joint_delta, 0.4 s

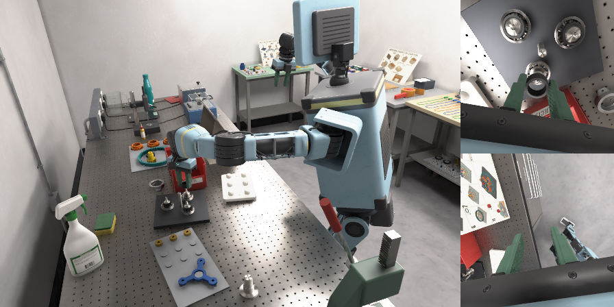R joints 131 54 -78 118 -69 108 112, 368 -251 365, 18 -1 -98, -69 -72 -12, 41. L joints 112 48 -110 77 -81 79 -64, 551 371 102, 0 0 -100, 100 -2 0, 33. Torso joints 495. Base. Camera -186 1297 833, 43 -78 -46, -89 -46 -5

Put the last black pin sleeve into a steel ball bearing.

L490488502496498490509491 B500500500
